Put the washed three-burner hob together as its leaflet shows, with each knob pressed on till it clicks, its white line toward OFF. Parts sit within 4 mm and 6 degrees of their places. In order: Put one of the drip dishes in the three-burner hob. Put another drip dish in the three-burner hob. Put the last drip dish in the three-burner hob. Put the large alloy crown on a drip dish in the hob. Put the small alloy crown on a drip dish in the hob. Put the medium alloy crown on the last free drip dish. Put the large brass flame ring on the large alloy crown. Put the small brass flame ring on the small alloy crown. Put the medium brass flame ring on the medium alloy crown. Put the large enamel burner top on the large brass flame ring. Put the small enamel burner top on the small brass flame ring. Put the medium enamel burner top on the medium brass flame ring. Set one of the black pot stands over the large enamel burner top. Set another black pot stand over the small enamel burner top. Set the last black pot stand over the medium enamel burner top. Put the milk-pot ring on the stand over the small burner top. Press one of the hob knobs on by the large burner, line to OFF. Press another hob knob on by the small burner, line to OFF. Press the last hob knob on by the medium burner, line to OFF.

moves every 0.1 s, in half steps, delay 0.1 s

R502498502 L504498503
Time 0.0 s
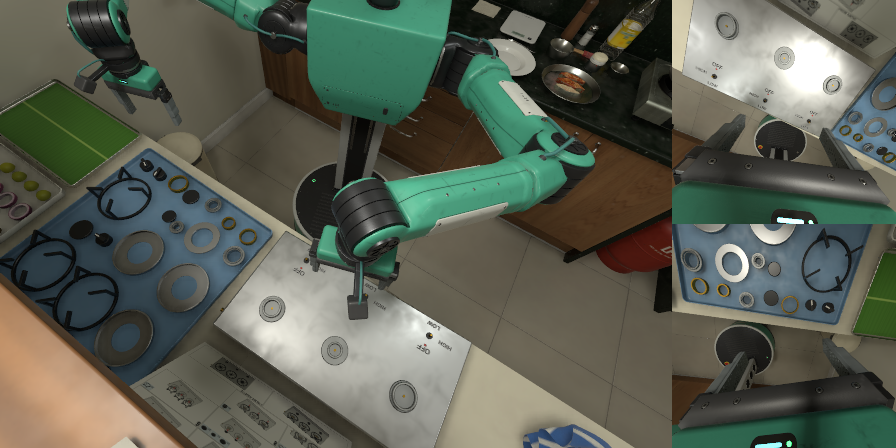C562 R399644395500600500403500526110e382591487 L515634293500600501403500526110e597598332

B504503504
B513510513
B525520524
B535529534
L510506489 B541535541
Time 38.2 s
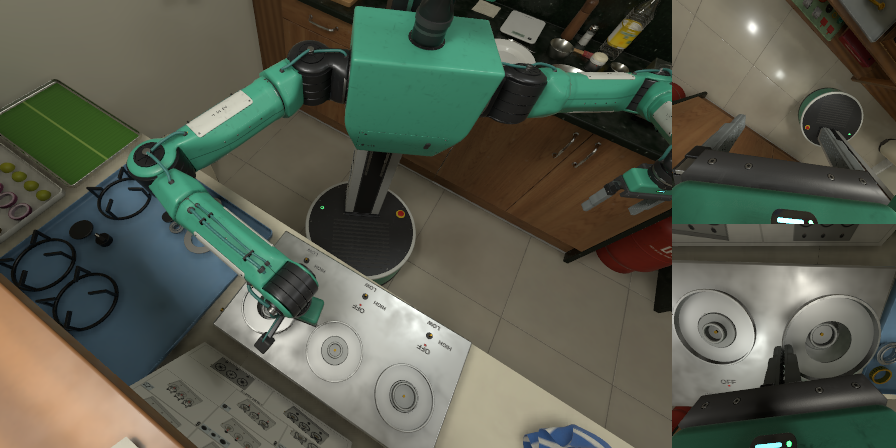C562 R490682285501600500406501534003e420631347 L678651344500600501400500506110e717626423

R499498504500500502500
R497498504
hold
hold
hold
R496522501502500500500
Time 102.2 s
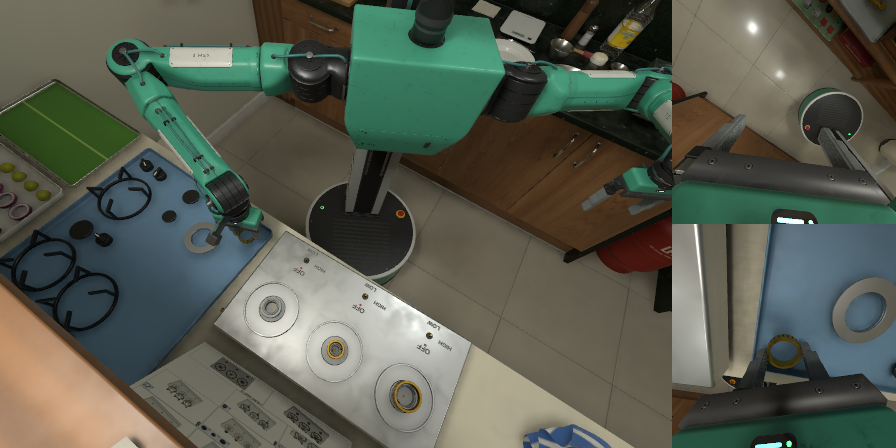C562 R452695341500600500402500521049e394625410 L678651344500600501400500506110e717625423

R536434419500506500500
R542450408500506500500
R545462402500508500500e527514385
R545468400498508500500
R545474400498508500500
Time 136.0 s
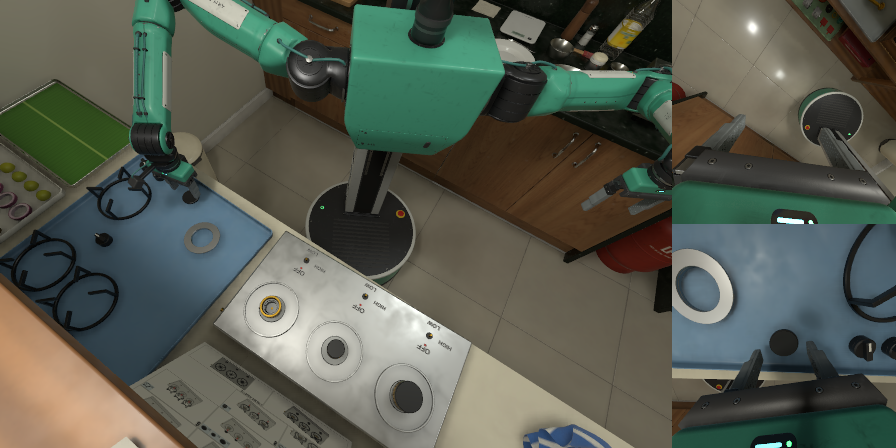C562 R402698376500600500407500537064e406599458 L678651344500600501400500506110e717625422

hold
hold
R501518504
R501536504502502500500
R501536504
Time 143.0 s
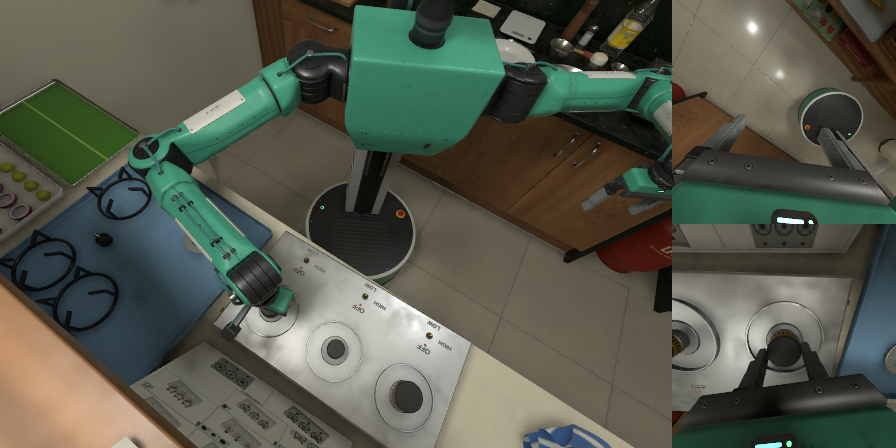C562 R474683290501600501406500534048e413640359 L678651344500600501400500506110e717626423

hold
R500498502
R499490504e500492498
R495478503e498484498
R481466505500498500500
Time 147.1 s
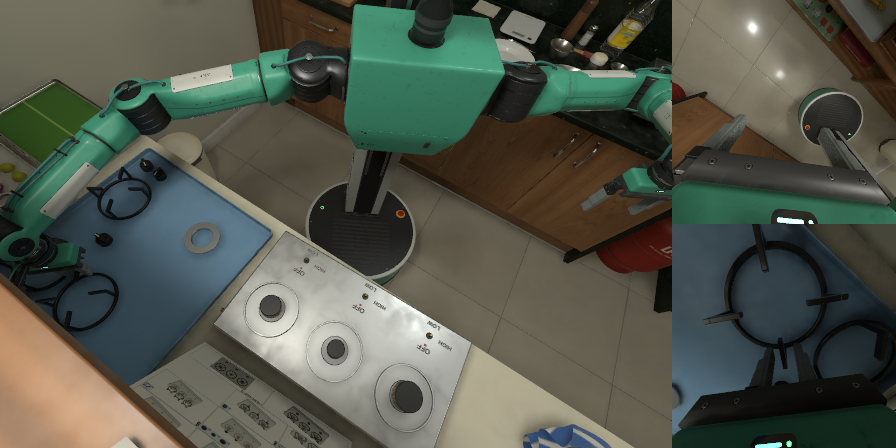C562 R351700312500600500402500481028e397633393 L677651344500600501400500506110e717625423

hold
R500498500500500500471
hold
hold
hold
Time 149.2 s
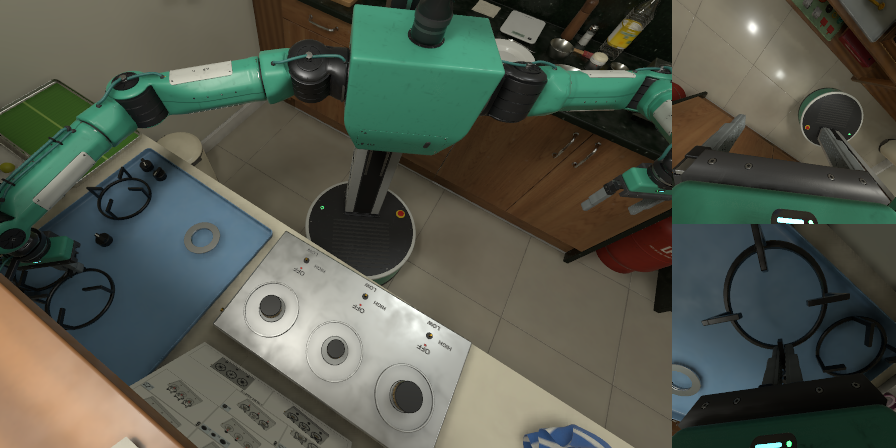C562 R359686311499600500402499481006e395629397 L677651344500600501400500506110e717625423

R610466482e496486510
R610468482498498498500
R609466479
R609466479
R611466478
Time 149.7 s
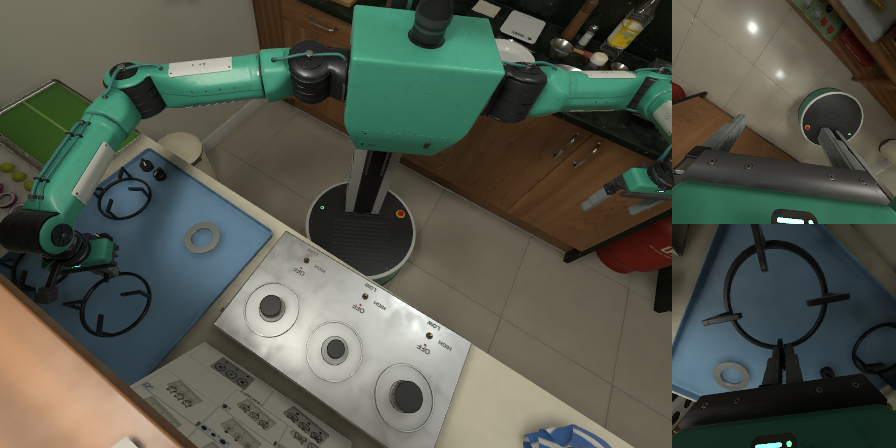C562 R388678306500600500402500480006e395627398 L678651344500600501400500506110e717625423

R609466477
R609466477
R609466477
R609468477500498500500
R609472477e518504442
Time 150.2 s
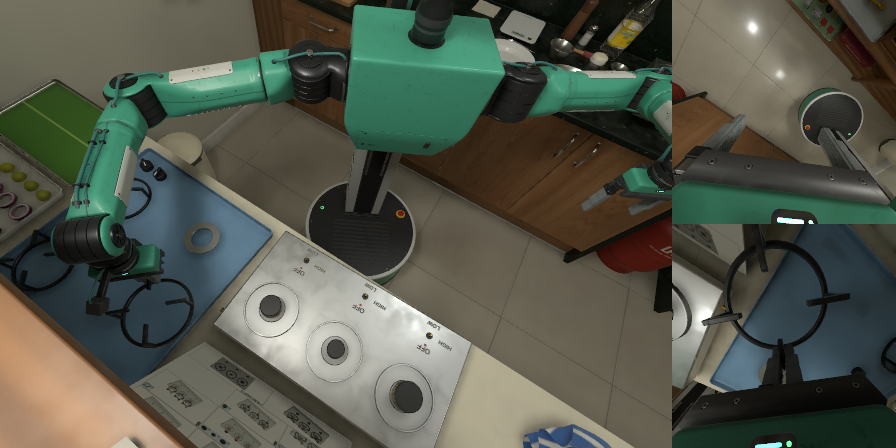C562 R416670300500600500402500480006e397629388 L678651344500600501400500506110e717625423

R609478476e520502440
R610486474e522506441
R610492474e527510436
R610494474498498498500
R610494474
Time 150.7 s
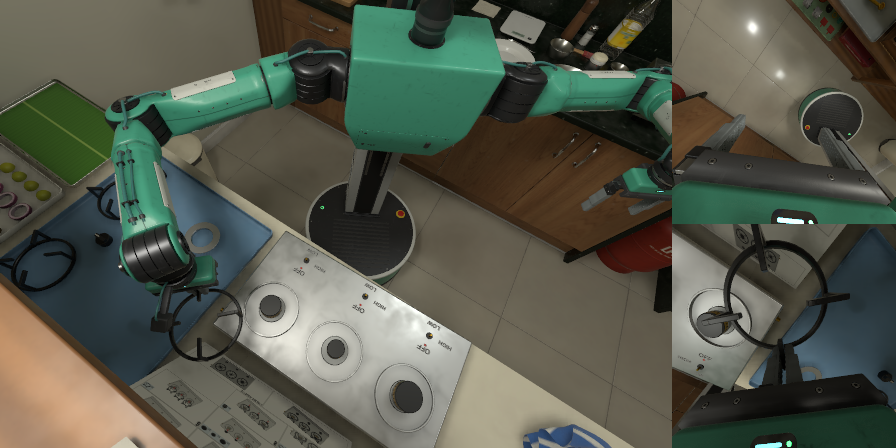C562 R445666292500600501402500479006e404631371 L678651344500600501400500506110e717625423

R608496471498498500500
R608496471
R608498471
R608498471e559498425
R608496469e558478429
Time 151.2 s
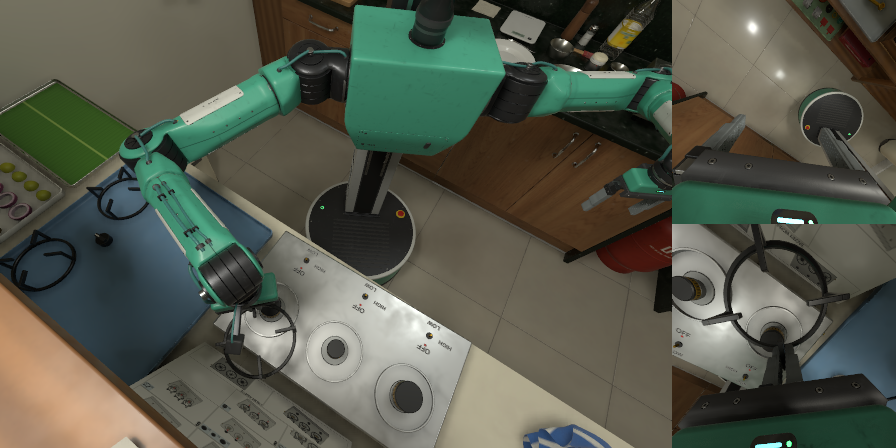C562 R474666284500600501402500478006e418633351 L678651344500600501400500506110e717625423

R606494469e562474431
R607496467e570488432
R607498467498498500500e578498434
R607496467e581498438
R605496467
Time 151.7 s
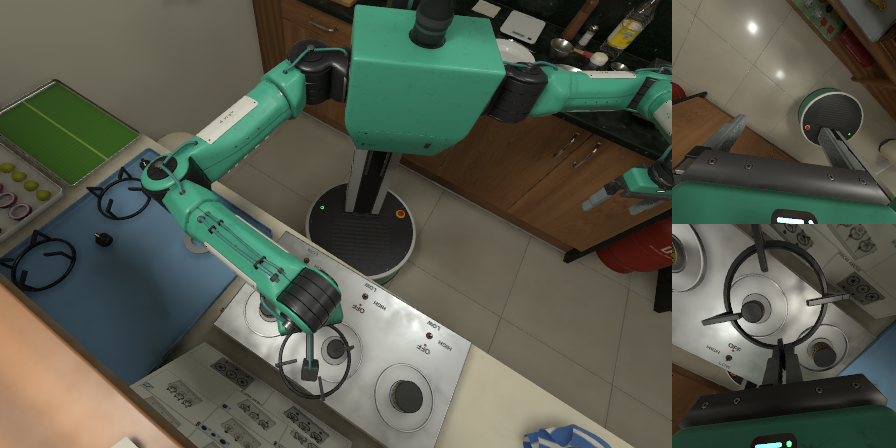C562 R503666275500600501403500478006e437630333 L678651344500600501400500506110e717625423

R605496467
R605496467
R603498466496498499500
R603502466
R592506469e588492472
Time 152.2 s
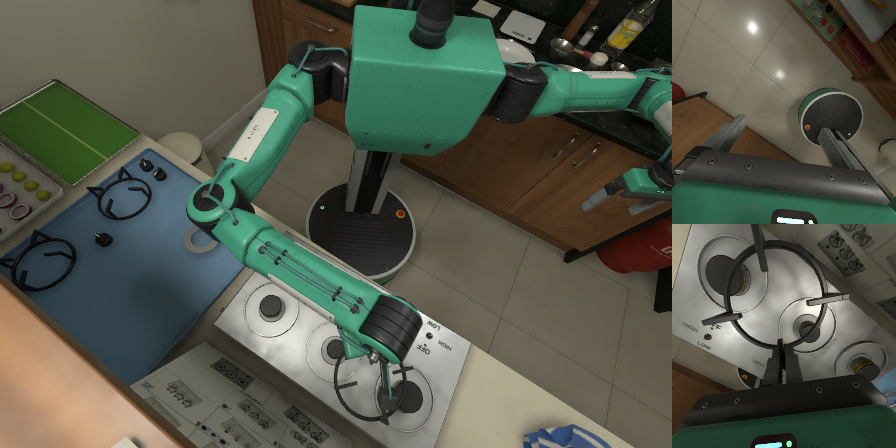C562 R532666266499600501403500477006e462629321 L678651344500600501400500506110e717625423

R575508474
R552508482
R534506489
R515500494
hold
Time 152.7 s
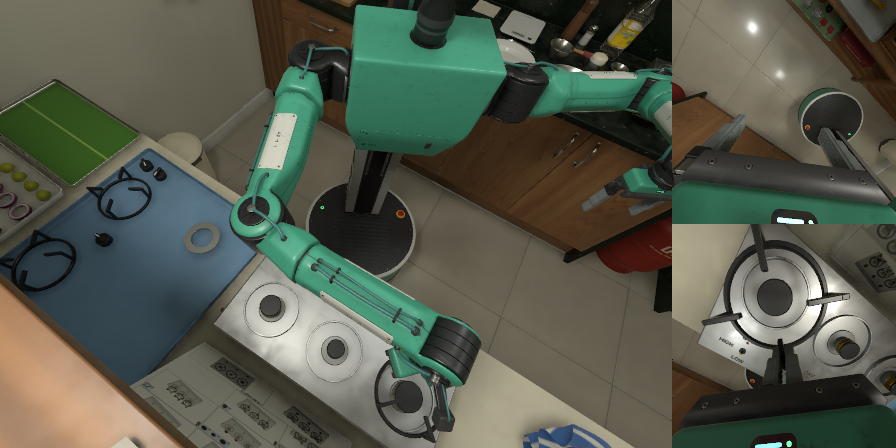C562 R548669260500600501403500477006e476628317 L678651344500600501400500506110e717625423

hold
hold
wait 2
R495498503
R493498503
hold
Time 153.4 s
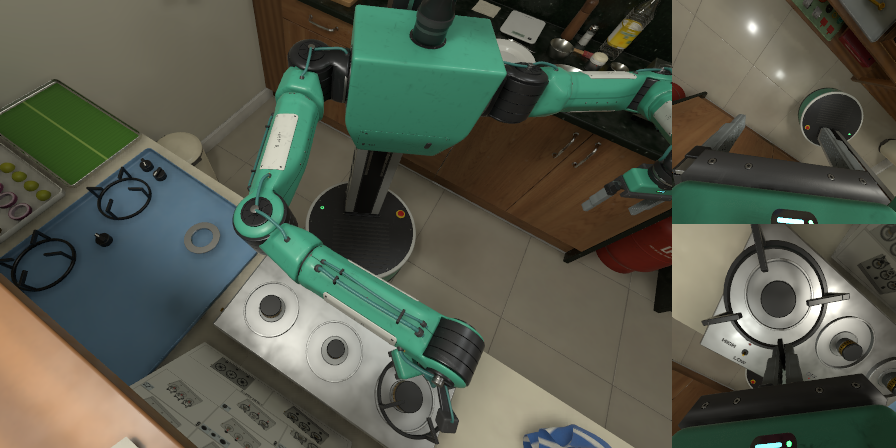C562 R548669260500600500403500477006e475628317 L678651344500600501400500506110e717625423

hold
hold
R500516500
R498536498
R499548496498500500500
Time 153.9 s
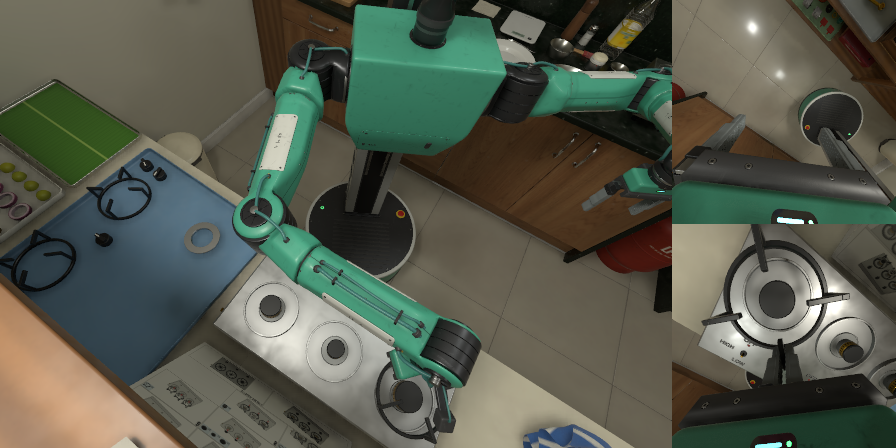C562 R548673260500600501403500477006e476631317 L678651344500600501400500506110e717625423

R499544496
R498532500
R498520502
R500514502
R500514502
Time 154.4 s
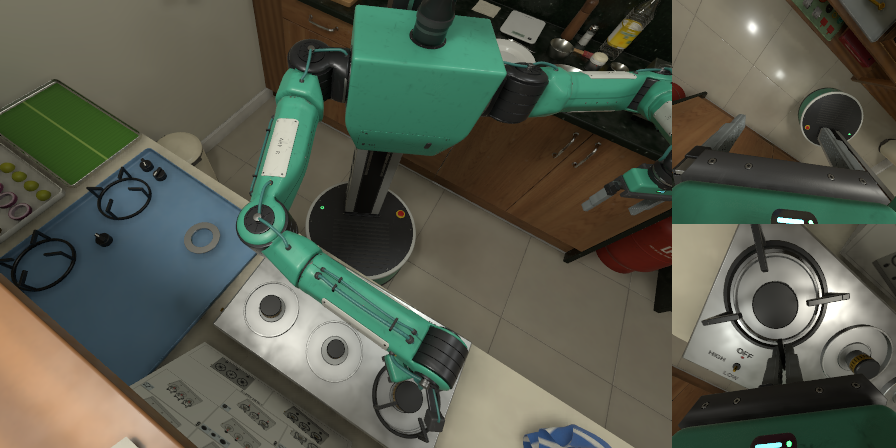C562 R548682259500600500403500477006e476635318 L678651344500600501400500506110e717625423

R498514502
R498512502
R498506502
R500500502
hold
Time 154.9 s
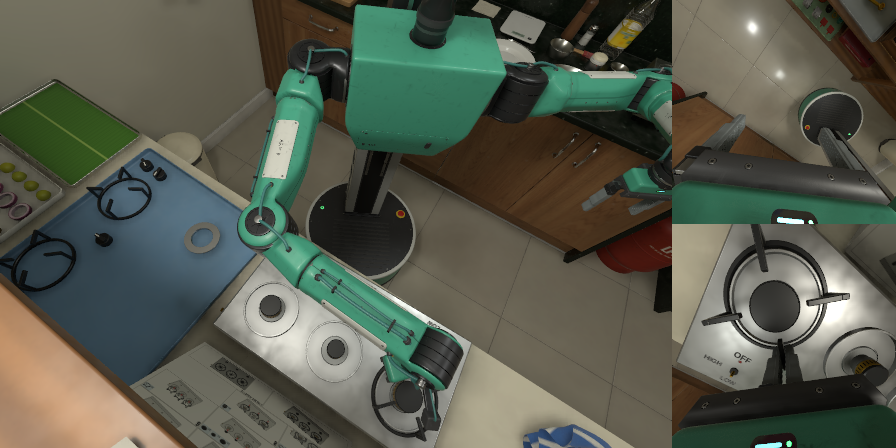C562 R548685259500600500403500477006e476637318 L678651344500600501400500506110e717625423

hold
R498496502
hold
R498496502498500500500
hold
R498498502500500500522
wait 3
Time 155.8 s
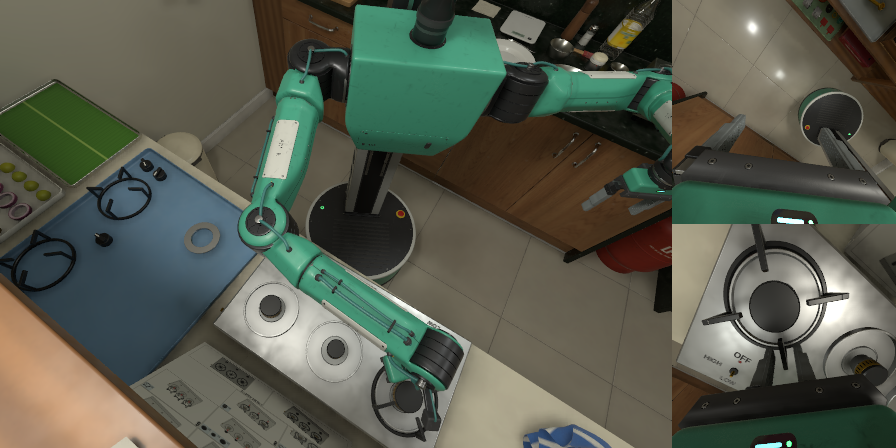C562 R548685259500600500403500477028e476637318 L678651344500600501400500506110e717625423

R498494502
R497482504
R495466505
R488446510
R470440523500502500500
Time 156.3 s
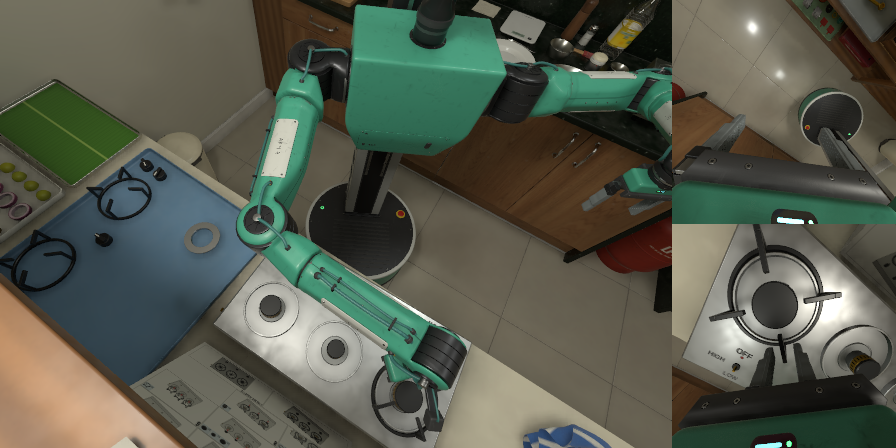C562 R547678260500600500403500477028e475634318 L678651344500600501400500506110e717625423

R438454543
R413474559500502500500
R402492567e395506537
R401500569502504498500e396504544
R404504567e400512550
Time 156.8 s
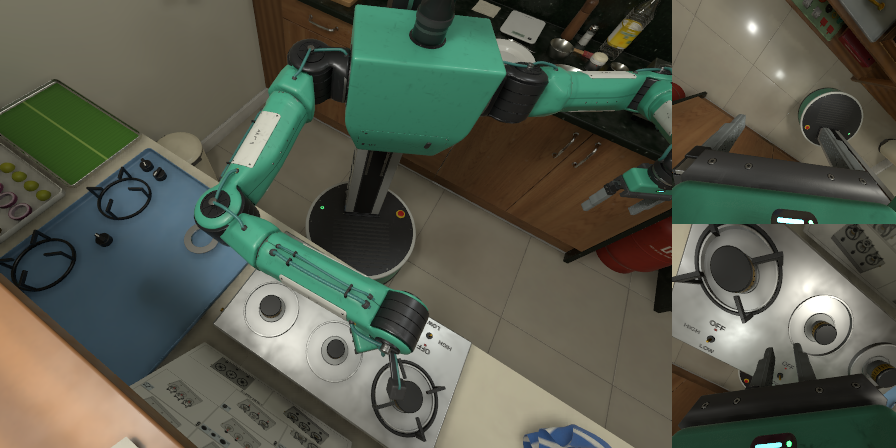C562 R526672273500600499402500479028e450634326 L678651344500600501400500506110e717625423

R404504567502504500500e406512555
R404506567
R402506567502502500500
R401506569502502500500
R401506569502504500500
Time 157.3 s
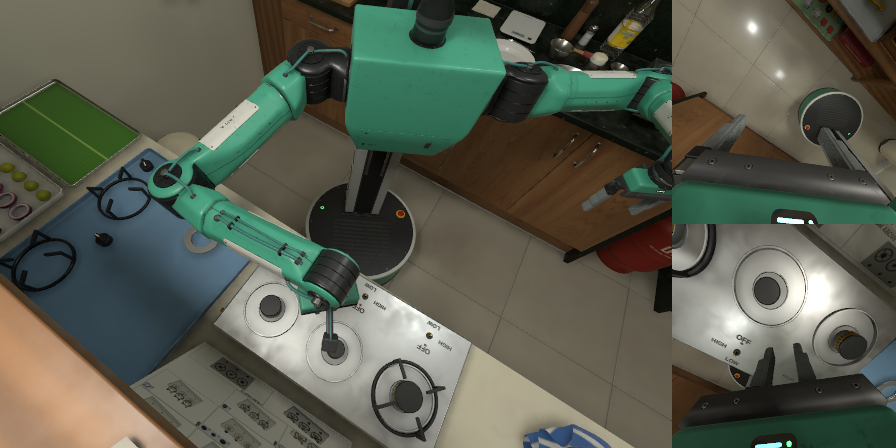C562 R501673291500600499402500481028e426636343 L678651344500600501400500506110e717625423

R401506569
R402506567502502500500
R402504567500502500500
R404506567500504498500e432482606
R404506567
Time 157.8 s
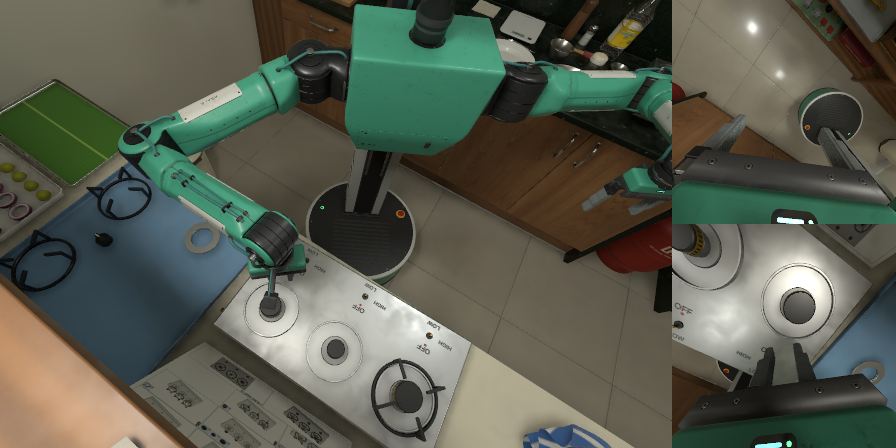C562 R475675308500600499401500484028e406634369 L678651344500600501400500506110e717625423

R404508567502504500500
R404508567
R404508565
R404508567500502500500
R404508567500504500500
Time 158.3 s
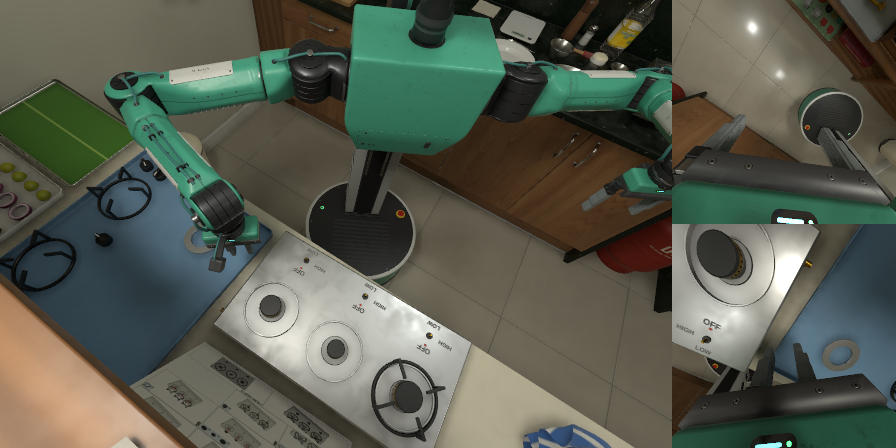C562 R450677325500600499401500486028e395627400 L678651344500600501400500506110e717625423

R404508567
R406508566502504500500
R406508566
R404508565500504500500
R404508567e517466594
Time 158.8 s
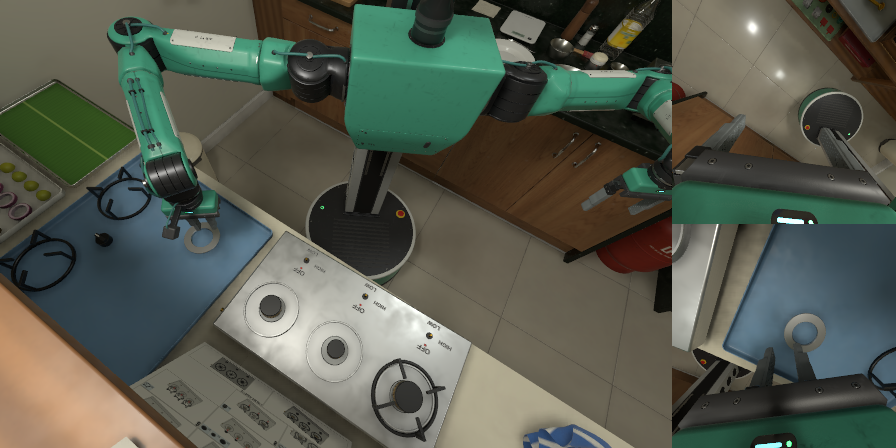C562 R425680342500600500401500489028e394615430 L678651344500600501400500506110e717625423

R404508567
R406508566500502500500
R406508566500504500500
R406508566500504502500
R406508568500504502500
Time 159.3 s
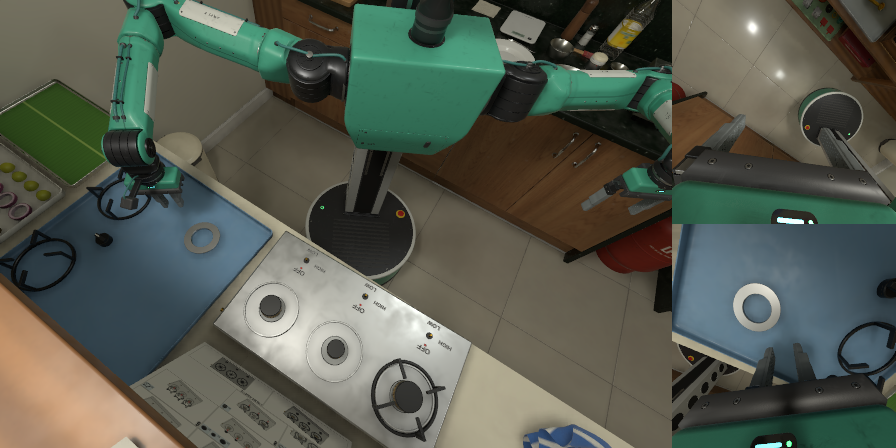C562 R399682359500600500400500492028e401607450 L678651344500600501400500506110e717625422

R406508568e522486548
R406506568500502500500
R406506568500504500500
R406508568
R406508566500502502500
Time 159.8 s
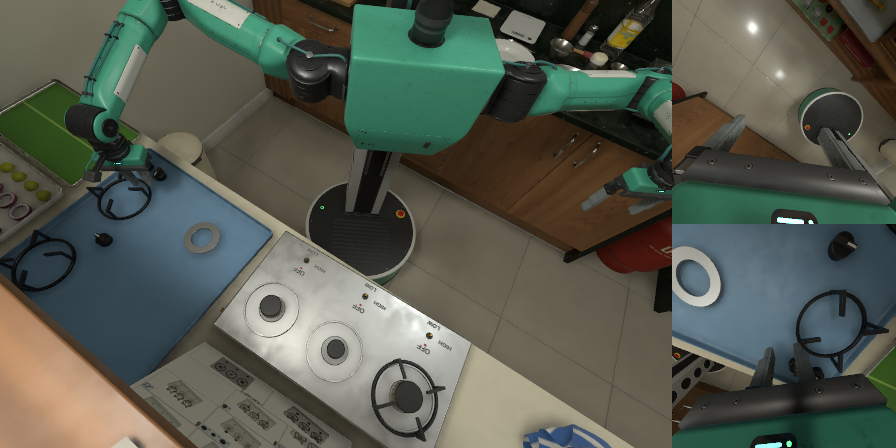C562 R374684376501600499400501495028e406604460 L678651344500600501400500506110e717625422

R408508564502502502500e506504513
R422506556502504500500e503508509
R438504544
R454504531
R472502520500500502500
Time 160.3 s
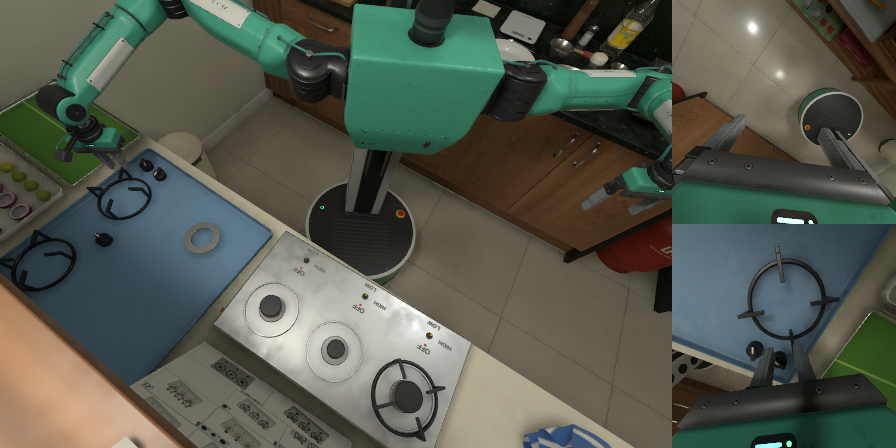C562 R355686389501600500400501497028e406605462 L677651344500600501400500506110e717625422

hold
R497498504
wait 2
R502498500
hold
R504498501
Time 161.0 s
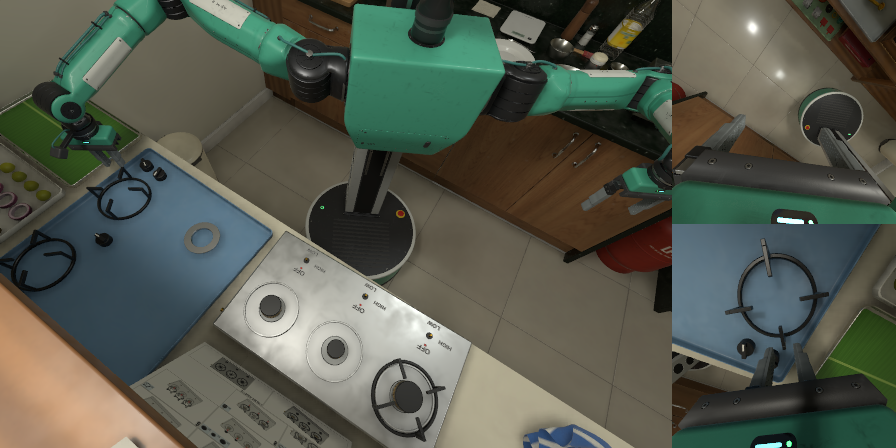C562 R353686390500600500400500497028e406605462 L678651344500600501400500506110e717625422

R506498499
hold
hold
R500502502
R498518502
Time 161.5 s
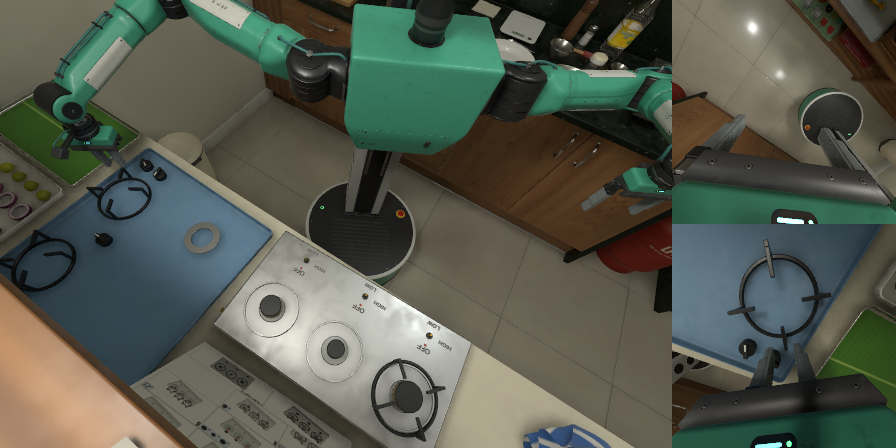C562 R354687390500600500400500497028e406605462 L678651344500600501400500506110e717625422

R496536501
R498550500
R500556500
R500542502
R502522502
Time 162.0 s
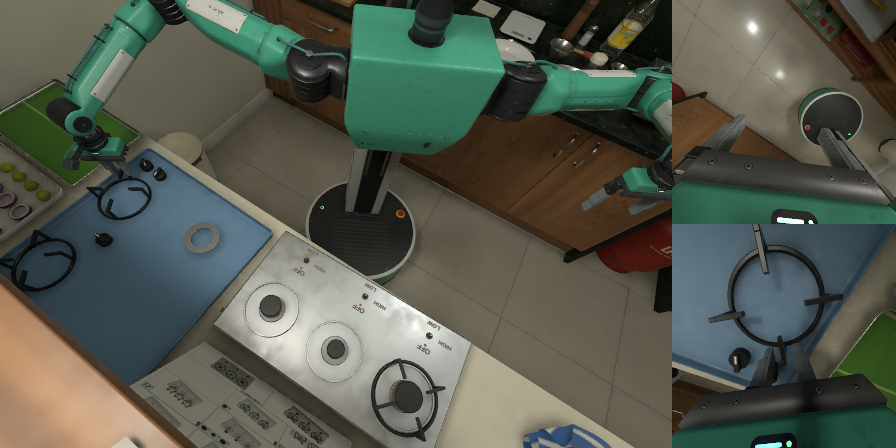C562 R353699390500600500400500497028e404607458 L677651344500600501400500506110e717625422

R502506502
hold
hold
R502498500500500500472
hold
hold
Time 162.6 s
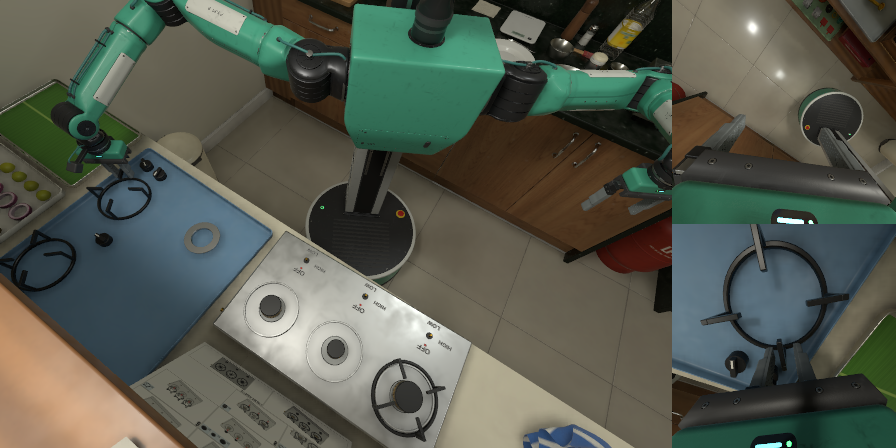C562 R353700390500600500400500497008e404607458 L678651344500600501400500506110e717625422

hold
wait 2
R500486502
R502468500
R511448496
R525436486e511490518
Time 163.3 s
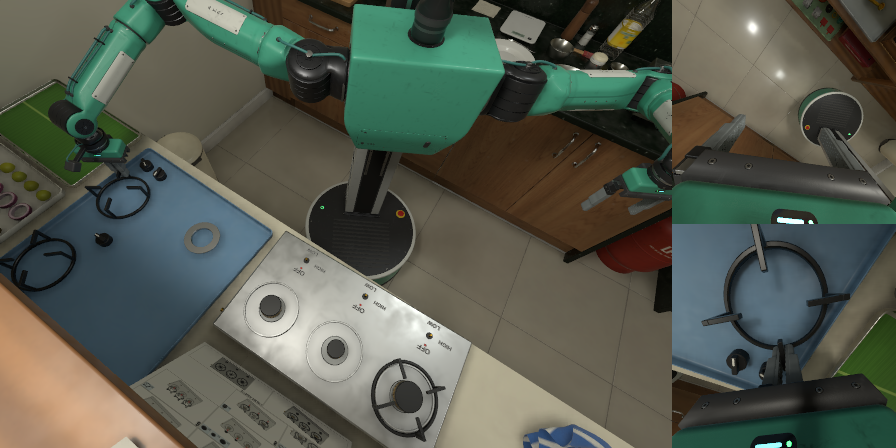C562 R353696390500600500400500497006e405606459 L677651344500600501400500506110e717625422

R550442466e508494513
R573458449498498500500e503496505
R587470439498496500500e499496496
R591476438498496500500e494500487
R592476436498496500500e491502482
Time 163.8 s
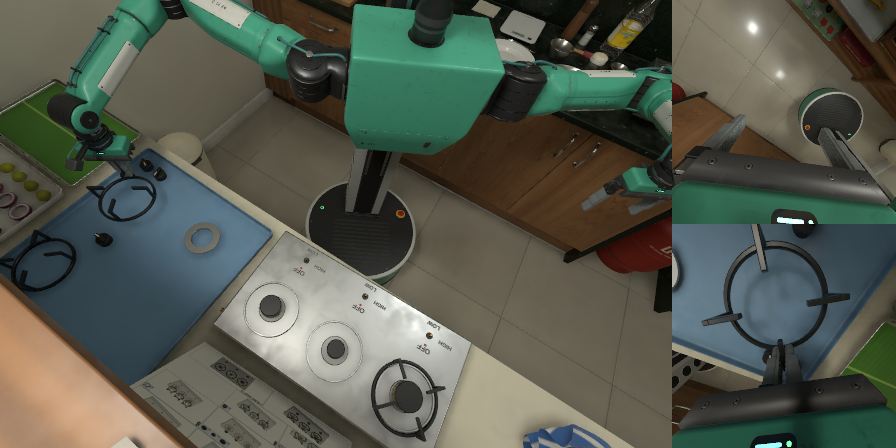C562 R370684378500600500400500495006e405604460 L678651344500600501400500506110e717625422

R591476438e488504476
R591476440500496498500e485510471
R591476438
R589476440498496500500
R589476440498496500500
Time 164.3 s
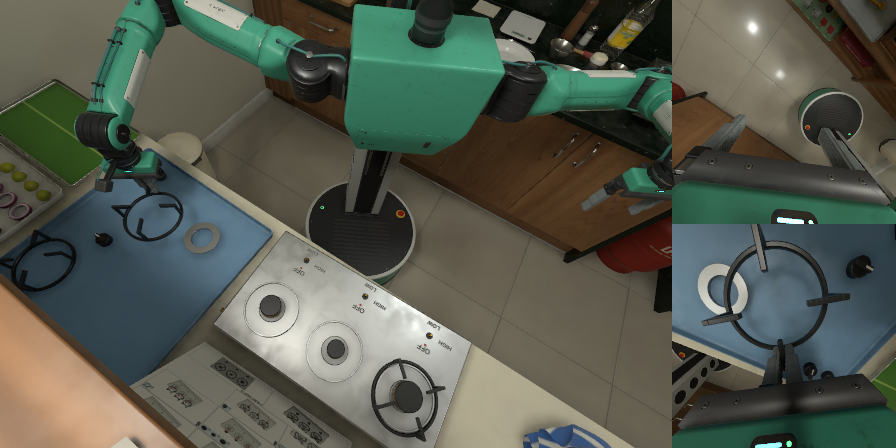C562 R394679362500600501400500492006e401607451 L678651344500600501400500506110e717625422

R589476440498496500500
R591476438
R591476438498496500500
R591476440
R589476440498496498500
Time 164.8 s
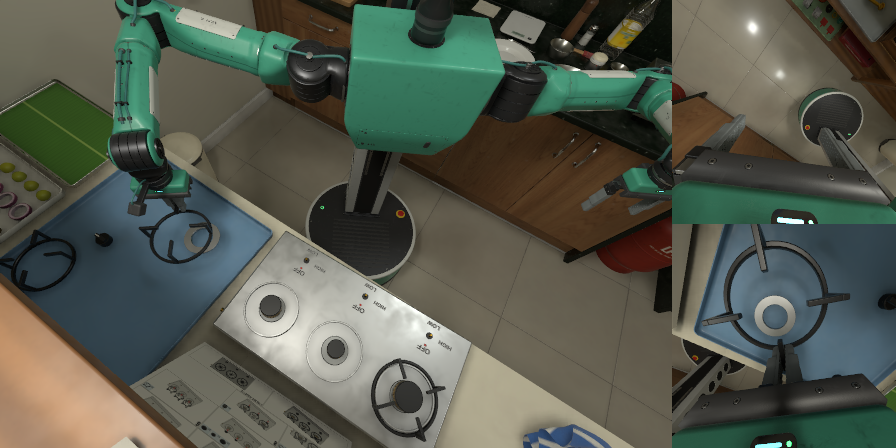C562 R418673345499600500401499489006e395614433 L678651344500600501400500506110e717625422

R589476440
R591478440498496500500
R591478438
R591480438500496500500e505536381
R591484438500496500500
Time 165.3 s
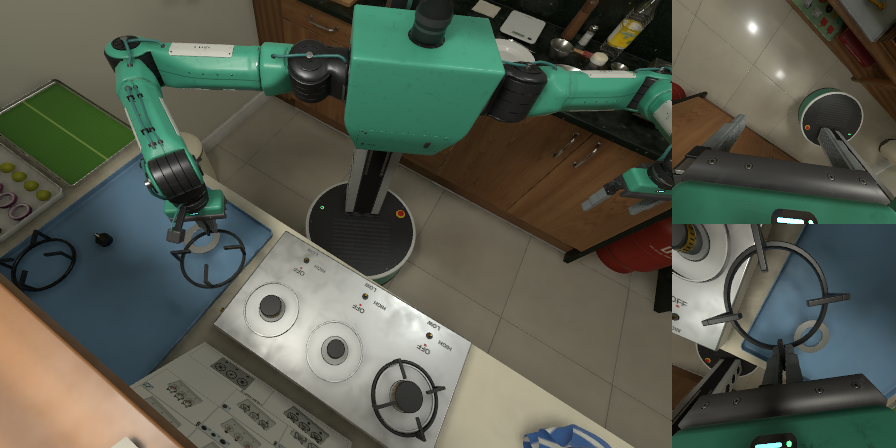C562 R442668329500600500401500486006e394625404 L678651344500600501400500506110e717625423

R591488438498496500500
R591494440498496500500
R591496438498496500500
R591498438498496500500
R591498438498496500500
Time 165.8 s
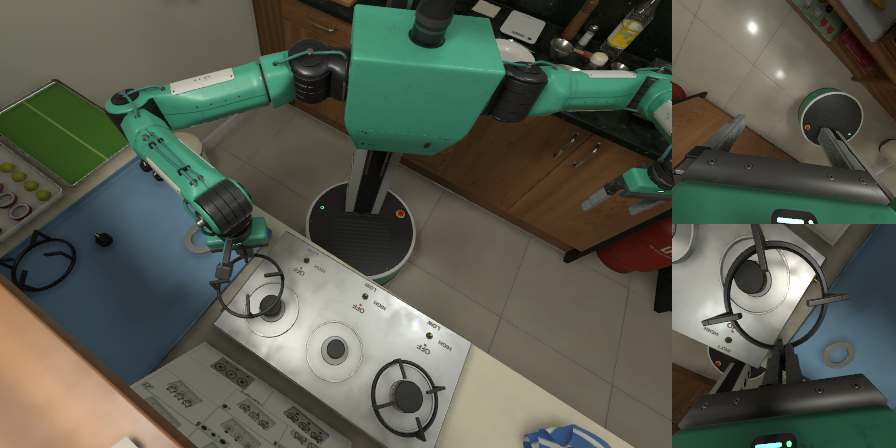C562 R466667312499600501401500483006e403632373 L678651344500600501400500506110e717625423

R591498440498496500500
R593496440e560492405
R591498438498496500500e559478414
R589498438496496499500e566484418
R587502441
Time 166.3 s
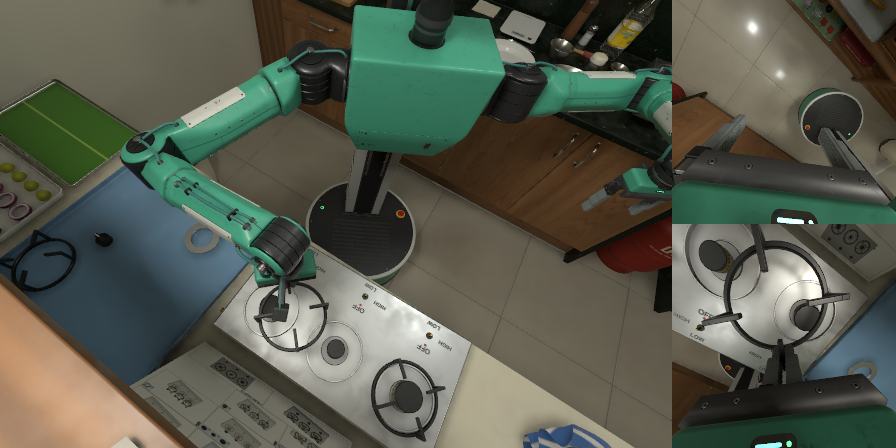C562 R490667295499600501402500480006e420631348 L678651344500600501400500506110e717625423

R578506448498498500500
R566508456498496498500
R546506469
R530504481
R512500490
